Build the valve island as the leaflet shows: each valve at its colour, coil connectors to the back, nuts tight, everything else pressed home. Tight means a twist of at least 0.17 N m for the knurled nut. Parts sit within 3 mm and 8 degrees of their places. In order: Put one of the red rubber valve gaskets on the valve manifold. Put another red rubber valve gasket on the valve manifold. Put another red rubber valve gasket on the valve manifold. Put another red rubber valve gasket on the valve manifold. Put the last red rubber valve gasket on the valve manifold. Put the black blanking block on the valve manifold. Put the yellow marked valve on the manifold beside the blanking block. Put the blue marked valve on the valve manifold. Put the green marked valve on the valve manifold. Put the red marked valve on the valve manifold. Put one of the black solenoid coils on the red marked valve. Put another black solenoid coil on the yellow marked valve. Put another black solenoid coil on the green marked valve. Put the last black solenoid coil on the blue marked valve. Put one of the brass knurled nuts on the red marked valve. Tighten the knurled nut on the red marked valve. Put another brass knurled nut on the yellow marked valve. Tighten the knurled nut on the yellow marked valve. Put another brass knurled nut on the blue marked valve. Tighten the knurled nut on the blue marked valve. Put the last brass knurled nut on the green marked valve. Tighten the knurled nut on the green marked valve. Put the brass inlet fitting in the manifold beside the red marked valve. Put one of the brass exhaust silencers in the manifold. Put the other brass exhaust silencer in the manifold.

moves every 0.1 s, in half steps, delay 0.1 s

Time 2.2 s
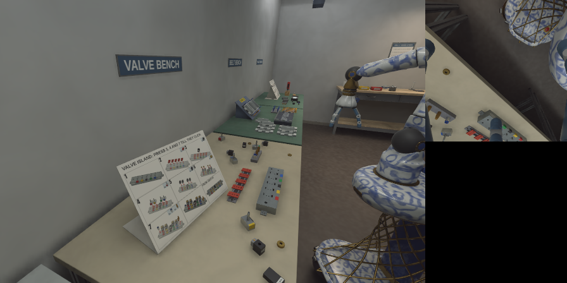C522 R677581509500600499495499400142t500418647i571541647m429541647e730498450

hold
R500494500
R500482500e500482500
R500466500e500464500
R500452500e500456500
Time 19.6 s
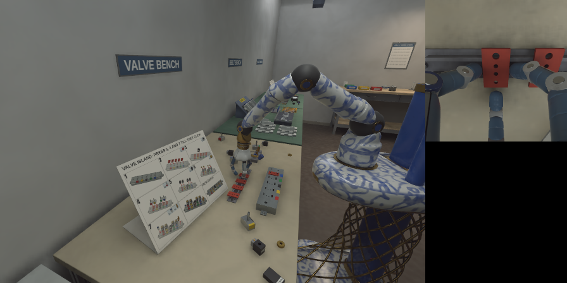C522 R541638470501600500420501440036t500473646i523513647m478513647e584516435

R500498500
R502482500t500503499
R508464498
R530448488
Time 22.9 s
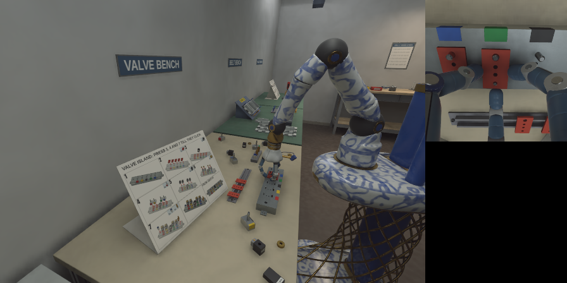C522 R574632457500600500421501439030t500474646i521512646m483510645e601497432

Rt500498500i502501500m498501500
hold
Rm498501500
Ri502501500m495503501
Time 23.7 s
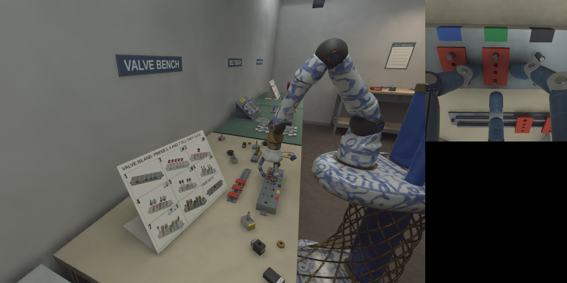C522 R574632457500600500421501439039t500472646i524514646m477513646e601497432

R488470501
R455468501
R420476501e483522473
R396488503500502500500e463540474
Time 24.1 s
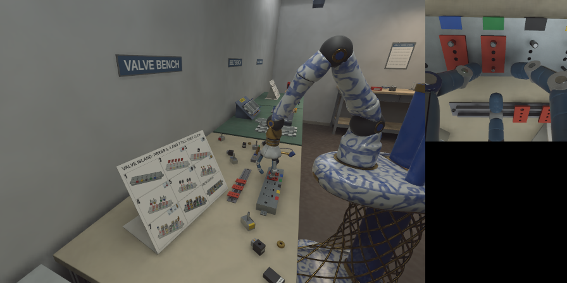C522 R569627457500600500421500439041t500472646i524514646m475514647e603495429

R385498502500502500500
R391510502500502500500
R404524503
R431534503499502502500
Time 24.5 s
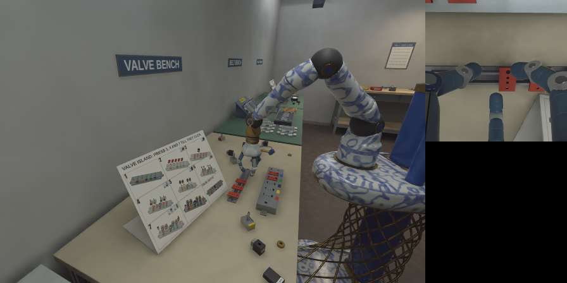C522 R546626457502600500420501440041t500472646i524514646m475514647e594506425

R459534502
R482522500
hold
hold
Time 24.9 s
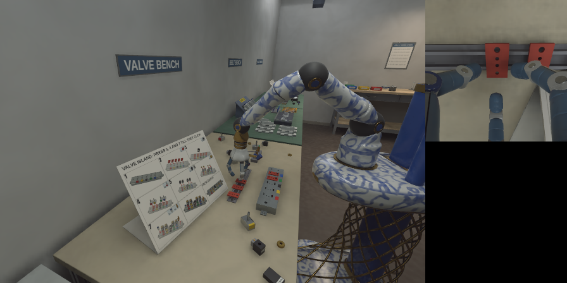C522 R536632457501600500420501440041t500472646i524514646m475514647e587515427

hold
R500506500t500497500i502502500m498501500
R500514500
R500520500
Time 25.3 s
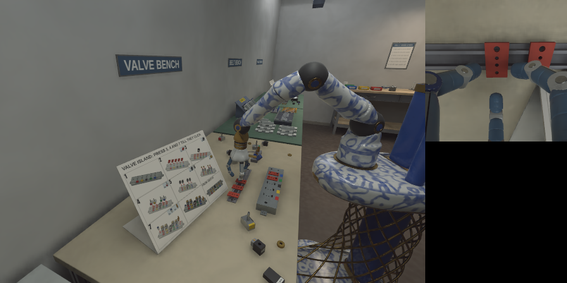C522 R536633458501600500420500440041t500471646i525514646m475515647e587515427

R500522498
R500518498
R500514500
hold
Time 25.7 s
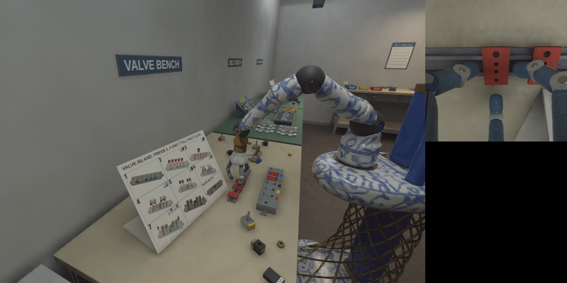C522 R536637457501600500420500440046t500469646i526516646m473515647e585517428

hold
hold
Rt500504500i497498500m504497500
hold
Rt500504500i497498500m505497500
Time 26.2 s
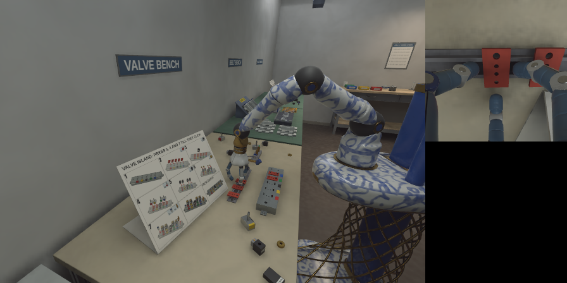C522 R536638457500600500420500440045t500470646i526515646m474515647e585518428

R500500500t500504500i497498500m504498500
Rt500501500i499499500m502499499
Rt500503499i496497499m504498498
Rt500499500i501500500m501500500
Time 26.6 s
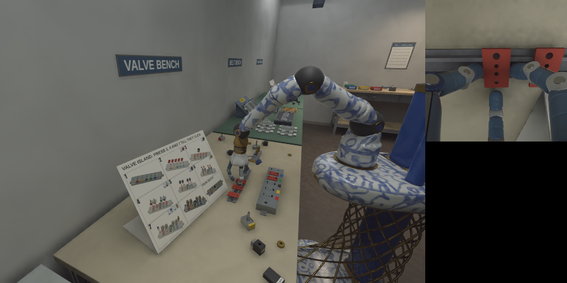C522 R536638457500600500420500440035t500474646i523513646m479512646e585518428

Rt500503499i496498499m504498499
R500490500i497498499
R502474500e511486487
R519456495
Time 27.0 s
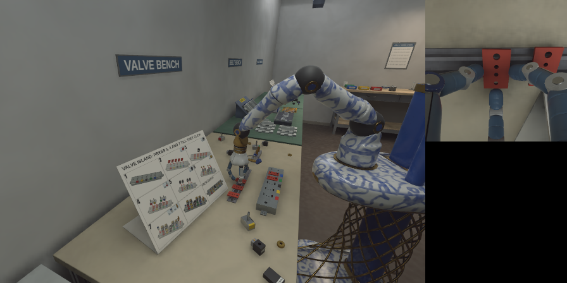C522 R536637457500600500420500440031t500475646i521513646m482510645e585517428

R544442485
R570448476i498497499
R593466467
R602486464
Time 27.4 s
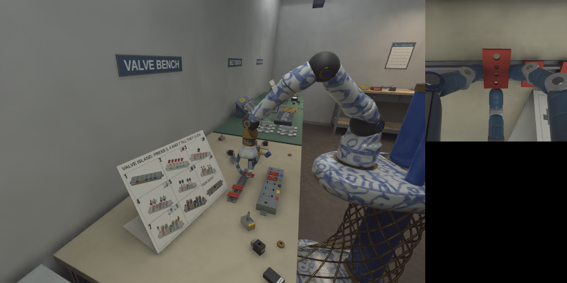C522 R547626454500600500420499440030t500475646i521513646m483510645e593507424

R600500465
R583512471e532474488
R559520479e514490490
R534518487e503500497
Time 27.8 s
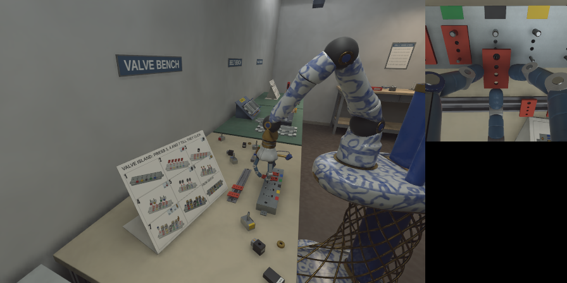C522 R566627447500600500420500440030t500475646i521513646m483510645e604497423

hold
R504502499
hold
hold
R500502500500498500500
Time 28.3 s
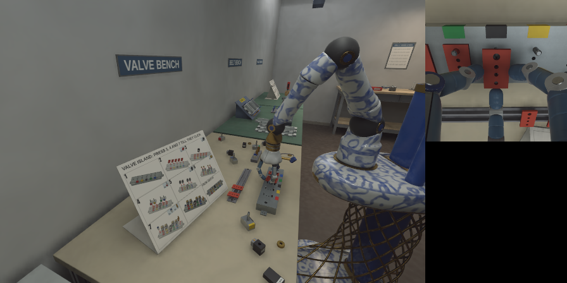C522 R569629446500600500420500440030t500475646i521513646m483510645e604497422

R500504498500496500500
R501504498
R502504500
R500504500
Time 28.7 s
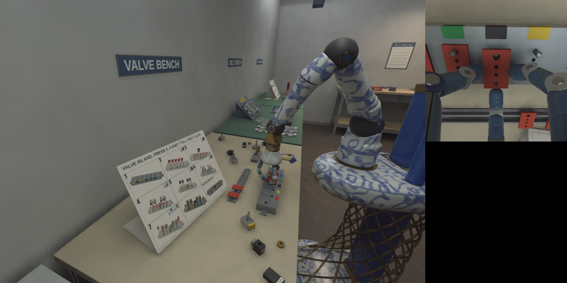C522 R569630446500600500421500439030t500475646i521513646m483510645e604497423

R500504500
R500506500
R500508500
R500508500
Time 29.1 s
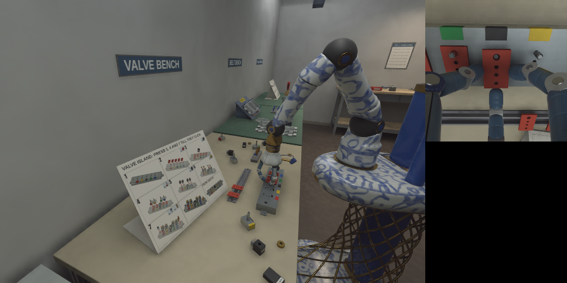C522 R569631446501600500421500439030t500475646i521513646m483510645e603497423

R500506500
hold
hold
R500500500
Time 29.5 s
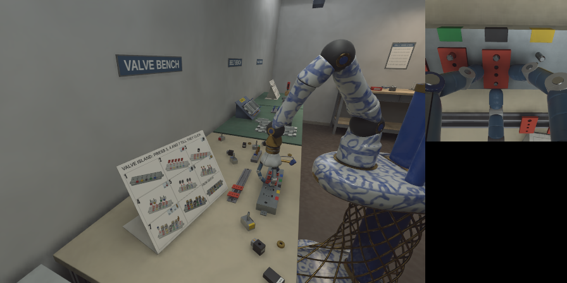C522 R569632446501600500421500439030t500475646i521513646m483510645e602498423

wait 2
Rt500501500i500499500
Rt500499500i501500500m499500500
Rt500498500i501501500m499501500
Rt500498500i502501500m498501500
Rt500498500i502501500m498501500
Rm497501500
Rm495503501
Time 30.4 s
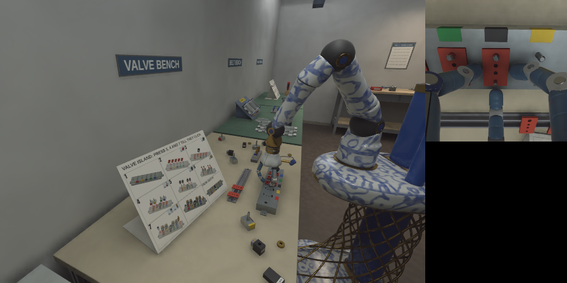C522 R569632446501600500421500439034t500473646i523514646m482511645e602498423

Ri501500500m495503501
Rt500499500
R500496500
R496482501m498501501
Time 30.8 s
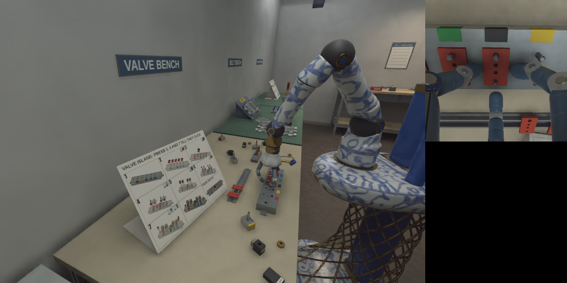C522 R569632446501600500421500439039t500472646i524514646m477513646e602498423

R486468501
R452468499
R417476496
R392488496502502500500
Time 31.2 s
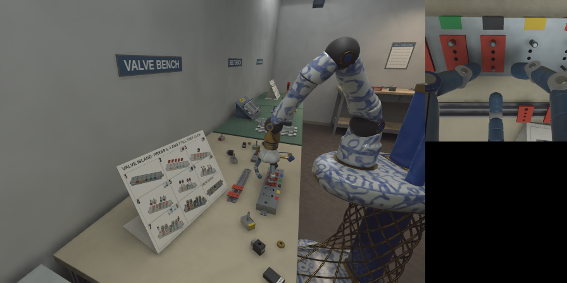C522 R565627446500600500421500439041t500471646i524514646m475514647e604497422

R384498496e450554482
R388512497e444564489
R401524498e446566499
R430534499499502502500
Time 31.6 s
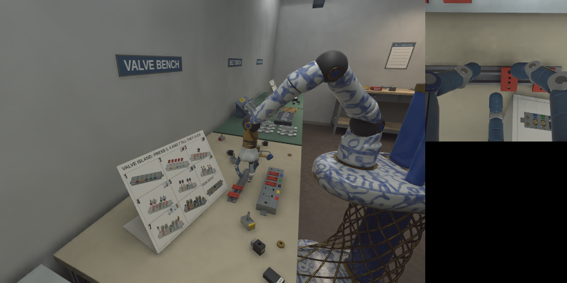C522 R541626445501600501420502440041t500471646i524514646m475514647e594508418

R458534498
R482522500
hold
hold
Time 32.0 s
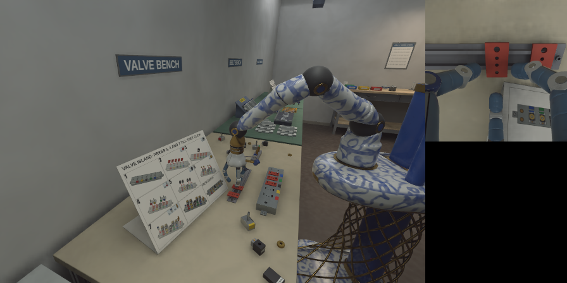C522 R530632445501600500420501440041t500471646i524514646m475514647e587518419

hold
R500506498t500498501i503501501m498501500
R500514498
R500520500i502501500
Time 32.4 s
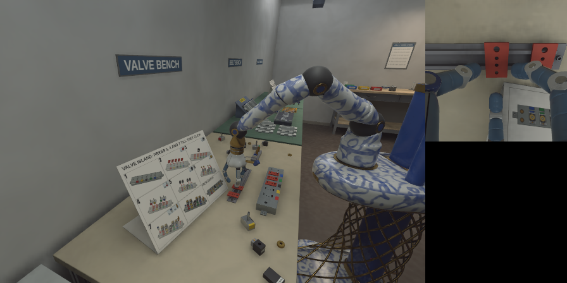C522 R530633445500600500420500440041t500471646i525514646m475514647e587518419

R500520500t500499500m499501500
R500518500
R500514500
R498508500
